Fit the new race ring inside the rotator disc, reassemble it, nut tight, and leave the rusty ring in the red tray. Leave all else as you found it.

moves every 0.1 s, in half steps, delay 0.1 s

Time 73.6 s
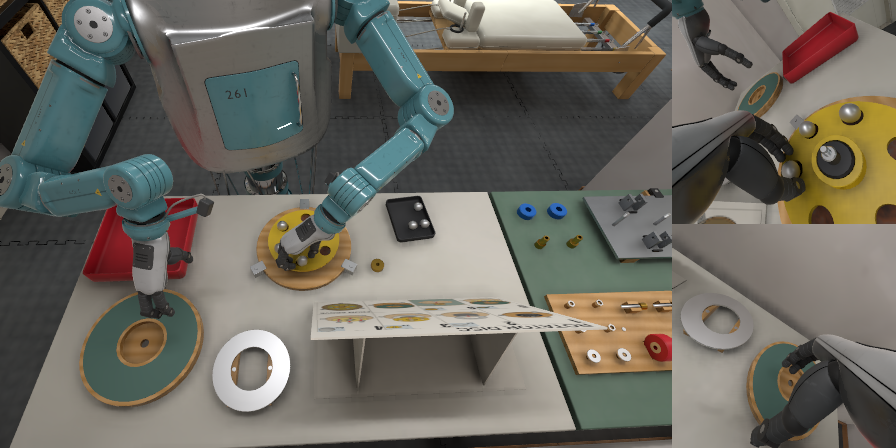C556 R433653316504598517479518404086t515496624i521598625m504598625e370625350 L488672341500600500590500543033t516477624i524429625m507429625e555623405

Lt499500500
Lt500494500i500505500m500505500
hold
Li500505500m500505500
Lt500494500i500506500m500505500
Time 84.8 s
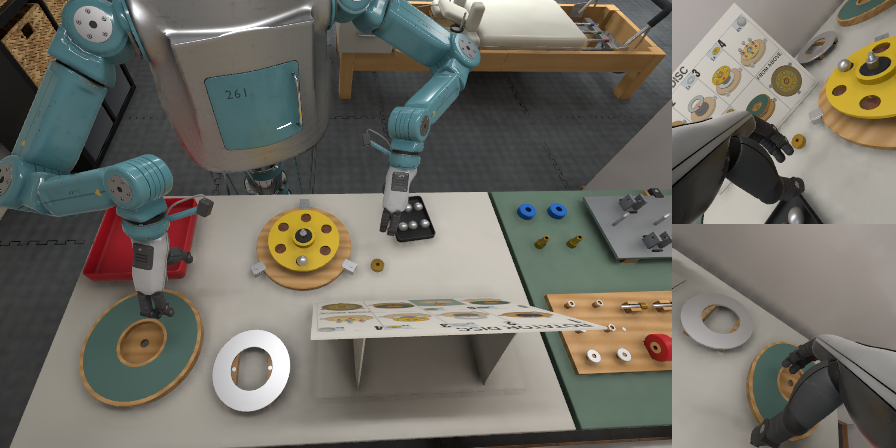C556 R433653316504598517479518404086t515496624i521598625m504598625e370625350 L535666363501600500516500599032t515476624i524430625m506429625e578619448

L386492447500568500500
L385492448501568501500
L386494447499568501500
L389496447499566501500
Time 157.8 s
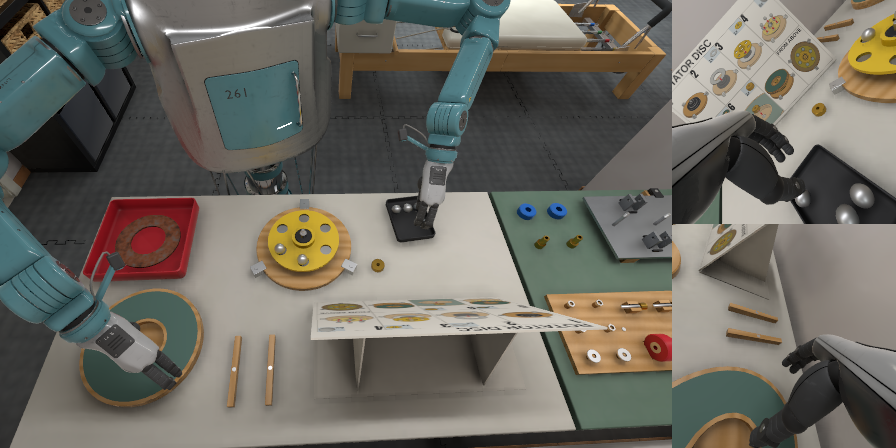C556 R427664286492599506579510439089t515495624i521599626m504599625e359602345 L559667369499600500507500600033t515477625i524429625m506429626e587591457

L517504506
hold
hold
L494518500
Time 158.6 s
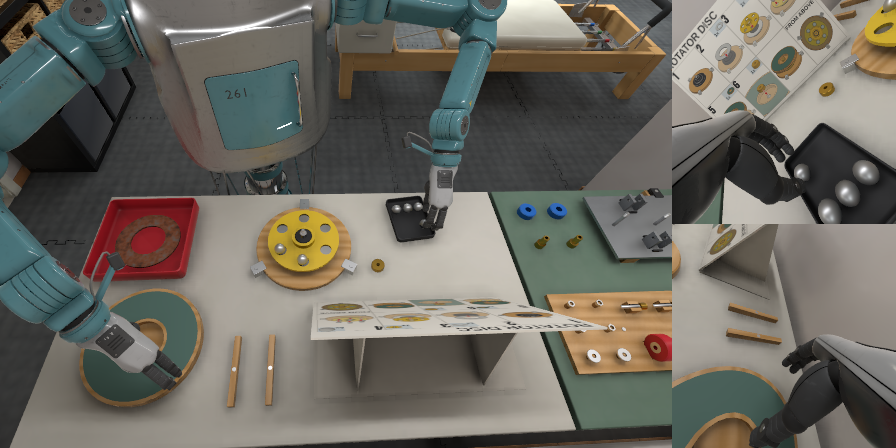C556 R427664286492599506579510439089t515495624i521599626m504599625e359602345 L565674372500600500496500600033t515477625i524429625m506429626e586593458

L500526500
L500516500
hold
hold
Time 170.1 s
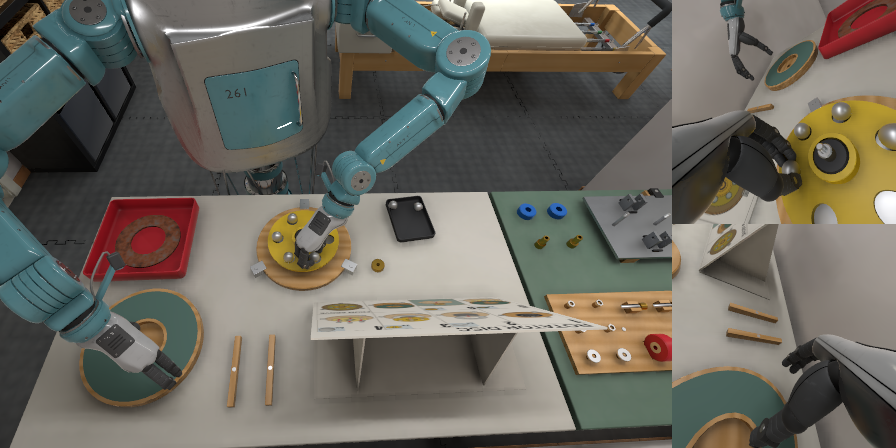C556 R427664286492599506579510439089t515495624i521599626m504599625e359601345 L495672343501600501568499574017t515470624i524440625m506437625e562590398

L472502488499550501500e482534487
L479502498500536503500e493542499
L490502501e497522500
Le500508500
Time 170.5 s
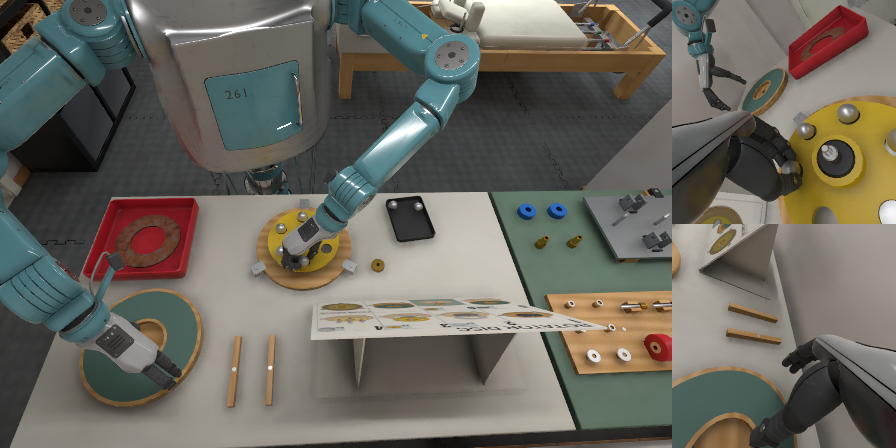C556 R427664286492599506579510439089t515495624i521599626m504599625e359601345 L490672341500600500588500548017t515470624i524440625m506437625e558591394

hold
hold
hold
hold
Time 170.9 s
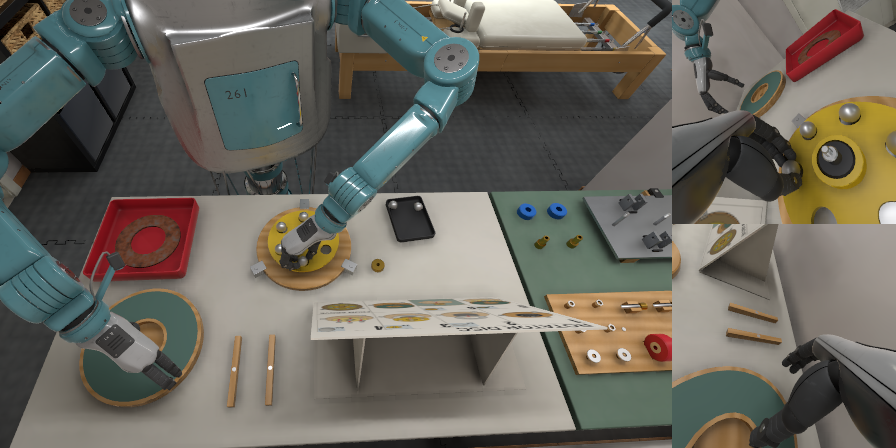C556 R427664286492599506579510439089t515495624i521599626m504599625e359602345 L489672341500600500589500546017t515470624i524440625m506437625e558592394

hold
hold
hold
hold
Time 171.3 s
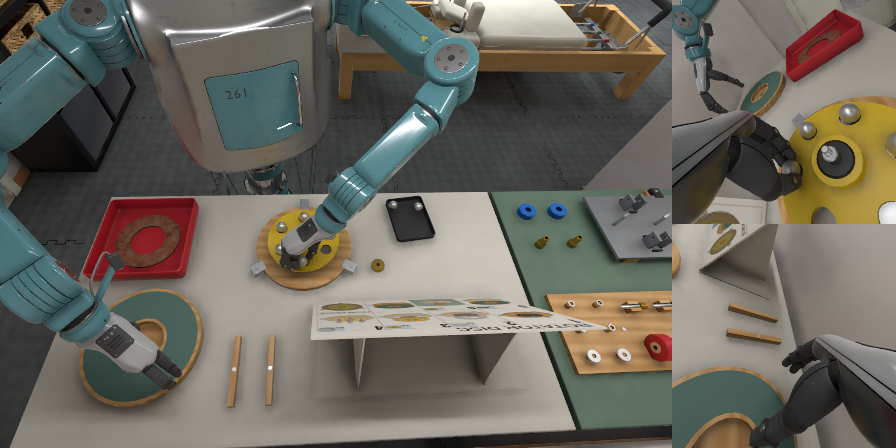C556 R427664286492599506579510439089t515495624i521599626m504599625e359602345 L489672341500600500589500547017t515470624i524440625m506437625e558592394

hold
hold
Lt500490498i499504500
hold
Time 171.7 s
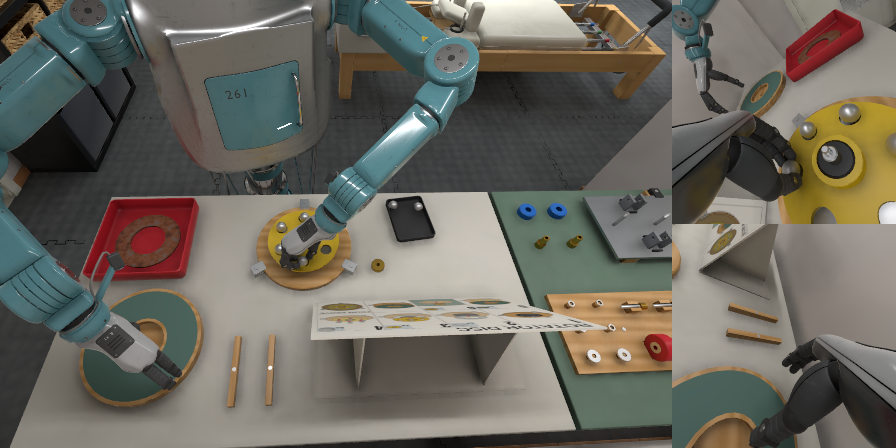C556 R427664286492599506579510439089t515495624i521599626m504599625e359602345 L489672341500600500589500547017t515470624i524440625m506437625e558592394

hold
hold
hold
hold
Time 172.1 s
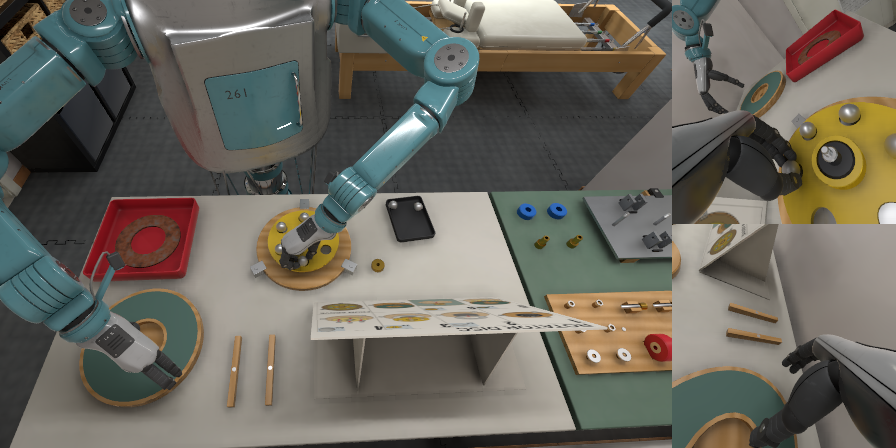C556 R427664286492599506579510439089t515495624i521599626m504599625e359602345 L489672341500600500589500547017t514470624i524440626m506437625e558592394

hold
hold
hold
hold
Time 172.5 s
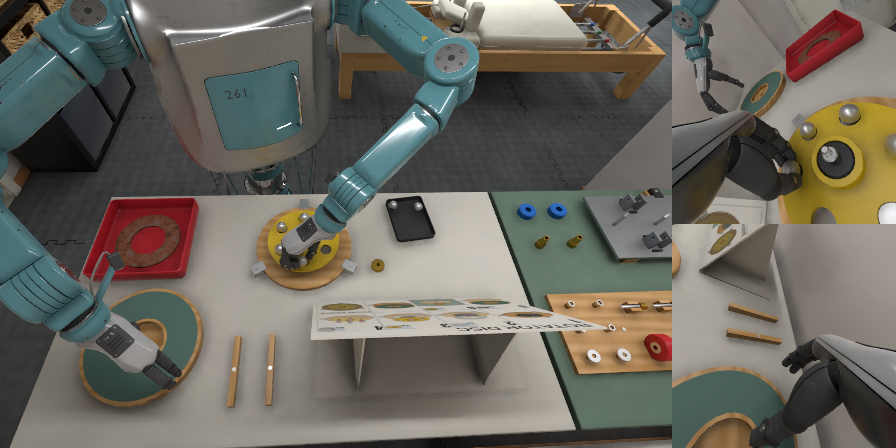C556 R427664286492599506579510439089t515495624i521599626m504599625e359602345 L489672341500600500589500547017t514470624i524440626m506437625e558592394

hold
hold
hold
L500500500
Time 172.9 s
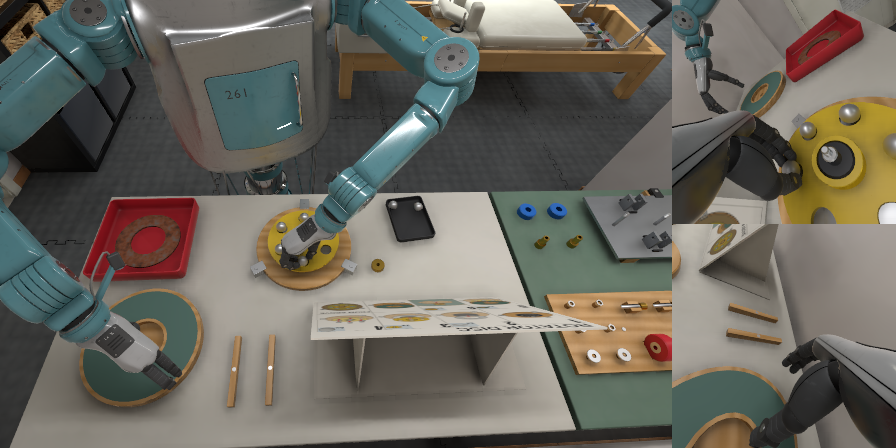C556 R427664286492599506579510439089t515495624i521599626m504599625e359602345 L489672341500600500589500547017t514470624i524440626m506437625e558592394

hold
hold
hold
L500502500500502500500t500491498m500504499
L501500501t500496499i500501499m500502499
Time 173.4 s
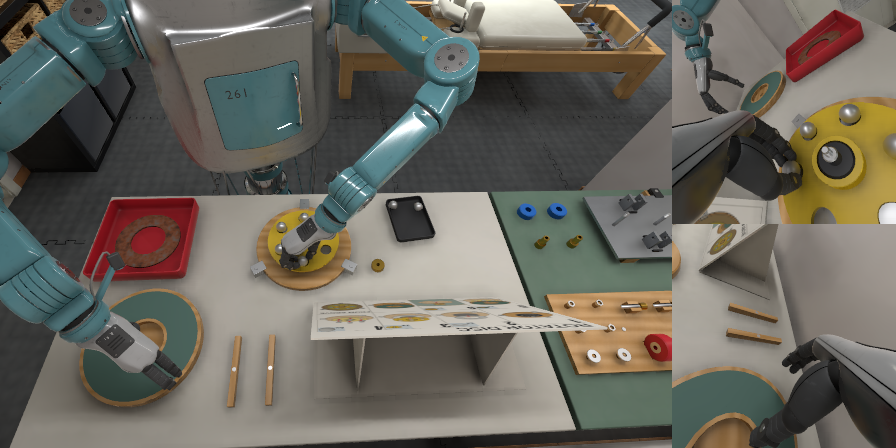C556 R427664286492599506579510439089t515495624i521599626m504599625e359602345 L489672341500600500589500547017t514470624i524440626m506437625e558592394

L501476501t500501500i500499500m500499500
L508454506500496500500
L542456523499482499500t500503500i500497500m500498500
L579476546500468500500t500508500i500489500m500492500e559440554
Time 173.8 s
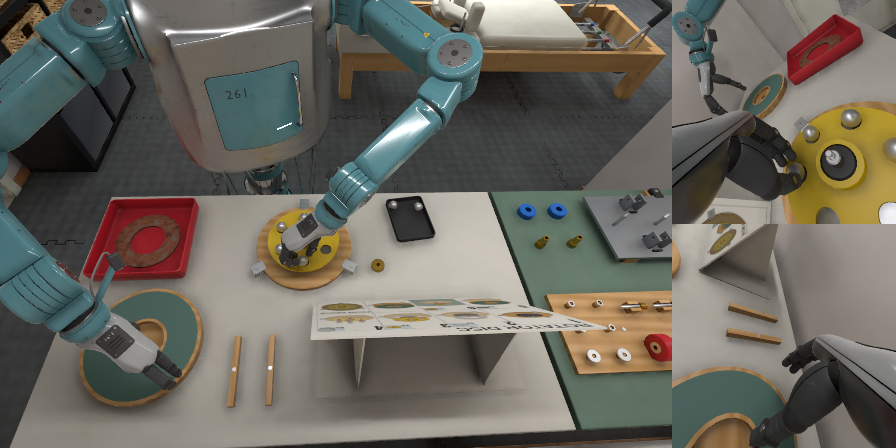C556 R427664286492599506579510439089t515495624i521599626m504599625e359602345 L490667341500600500589500547017t514470624i524440625m506437625e559589395

L601492560501462501500t501506500i500490500m500493500
L607500566501460501500
L607504566503458500500
L607506566501458499500
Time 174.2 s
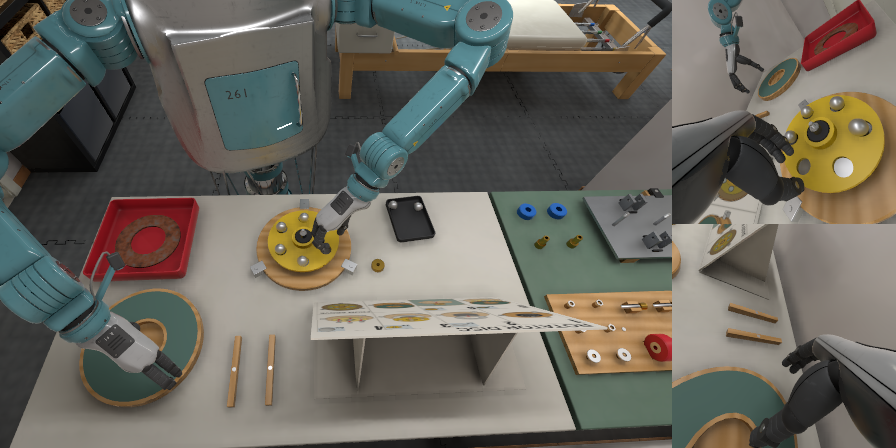C556 R427664286492599506579510439089t515495624i521599626m504599625e359602345 L509664352500600500574500567032t515477624i524430625m506430625e573580410

L608506565501458499500
L610506566500458500500
L610506566500458500500
L610506566501458499500
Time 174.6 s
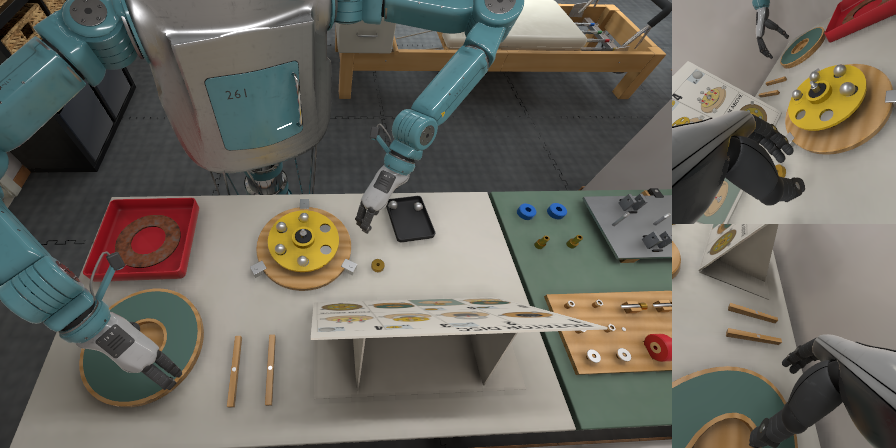C556 R427664286492599506579510439089t515495624i521599626m504599625e359602345 L531665366500600500550500587033t515477624i524429625m506429625e585584437

L610506563501460499500
L607506563501460499500
L594512556501464499500
L575514545501472499500
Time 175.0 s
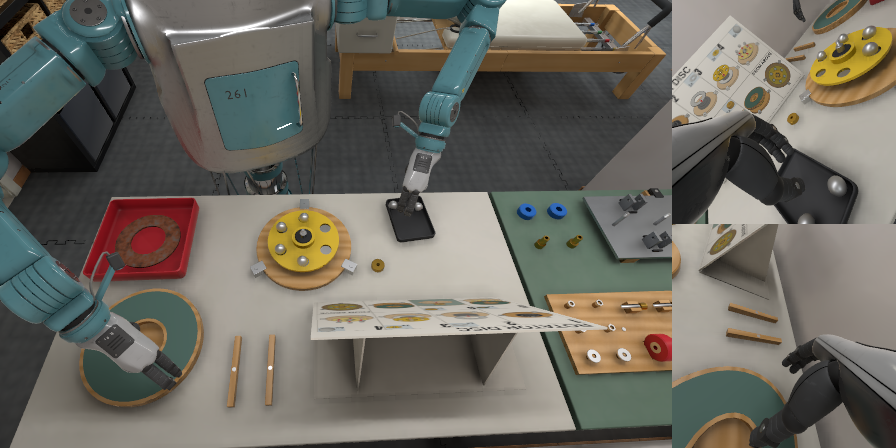C556 R427664286492599506579510439089t515495624i521599626m504599625e359602345 L554666380500600500522500597033t515477624i524429625m506429625e586587463

L544510524501484499500
L515504510
hold
L500500500500500500500
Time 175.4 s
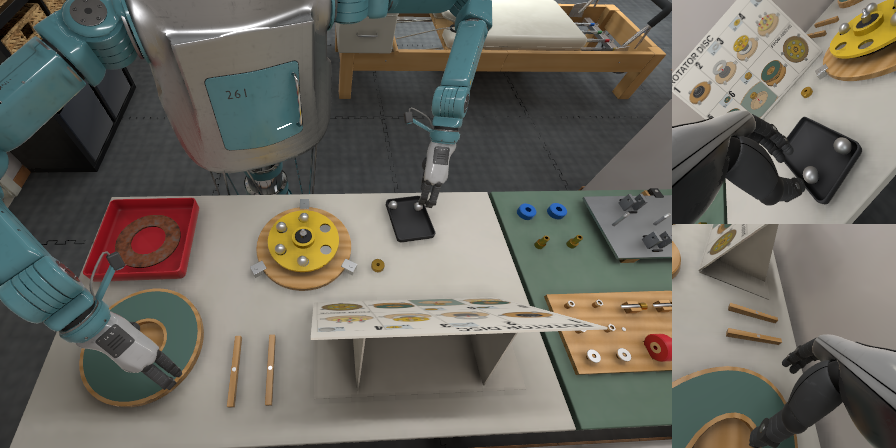C556 R427664286492599506579510439089t515495624i521599626m504599625e359602345 L564668386500600500509500600033t515477624i524429625m506429625e584588473

hold
hold
L494518500
L492534500
L492544500
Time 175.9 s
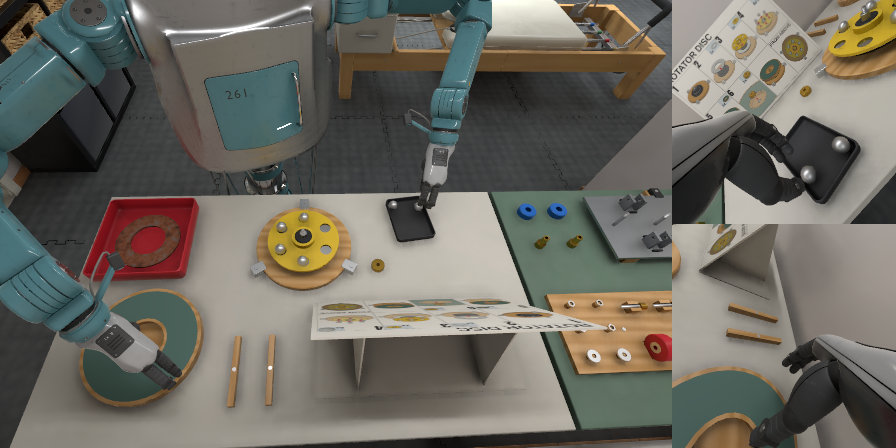C556 R427664286492599506579510439089t515495624i521599626m504599625e359602345 L564671386500600500509500600033t515477624i524429625m506429625e585588472

L497542500
L497534500
L500526500
L500516500
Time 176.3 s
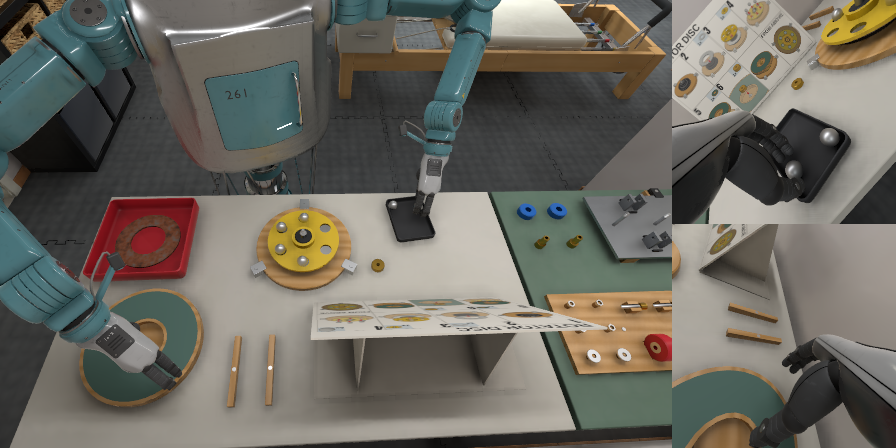C556 R427664286492599506579510439089t515495624i521599626m504599625e359602345 L563678386500600500509500600033t515477624i524429625m506429625e586590467

hold
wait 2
Lt500495500i500505500m500505500
hold
Li500505500m500505500
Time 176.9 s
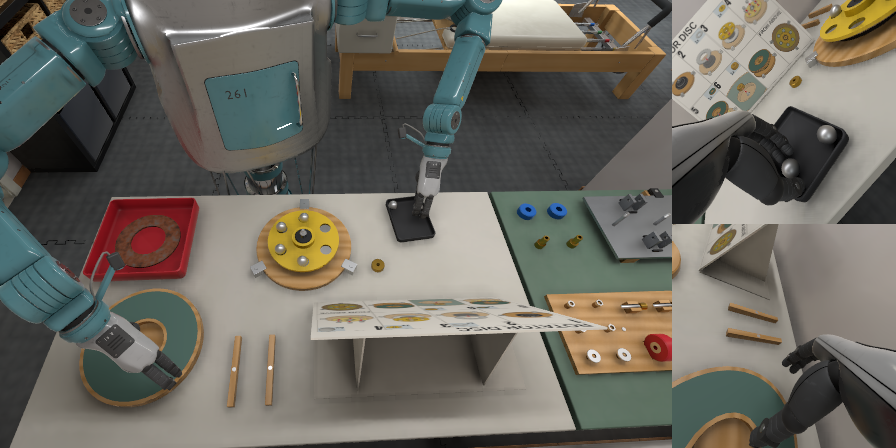C556 R427664286492599506579510439089t515495624i521599626m504599625e359602345 L563680386500600500509500600033t515477624i524429625m506429625e586591466

Lt500496500i500506500m500505500
Li500505500m500505500
Lt500497500
Lt500498499i500501499m500501499
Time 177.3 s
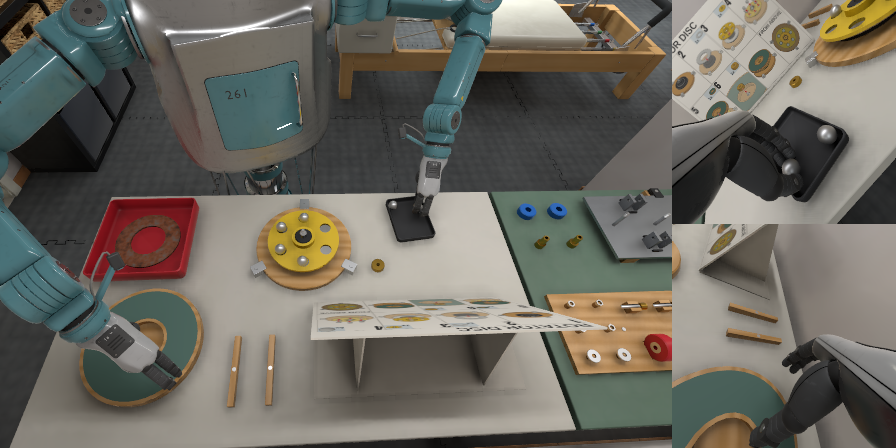C556 R427664286492599506579510439089t515495624i521599626m504599625e359602345 L563680386500600500509500600020t515472624i524437626m506436626e586591466

Lt500494498i500502499m500502498
Lt501490498i499504499m500504498
Lt501490498i499504499
L500484500i499505499m500505499
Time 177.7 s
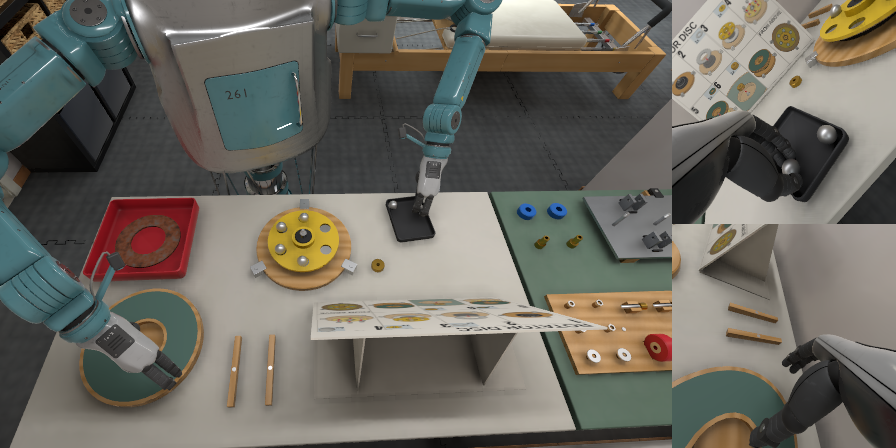C556 R427664286492599506579510439089t515495624i521599626m504599625e359602345 L563680386500600500509500600019t515471624i524438625m506436625e586591466

L500458500m500506498
L486444491t500491498
L459448476
L435466460
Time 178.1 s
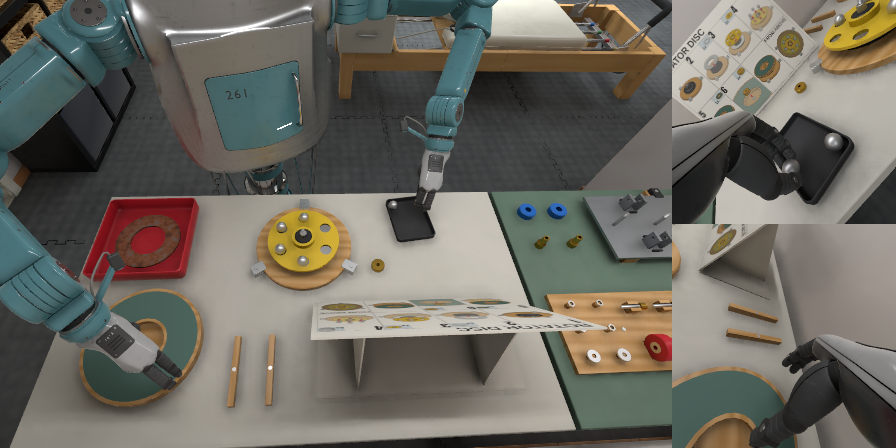C556 R427664286492599506579510439089t515495624i521599626m504599625e359602345 L562673386500600500509500600018t516470624i524438625m507437625e585589469

L421482451
L416492448499502501500
L414496447499502501500
L414496447
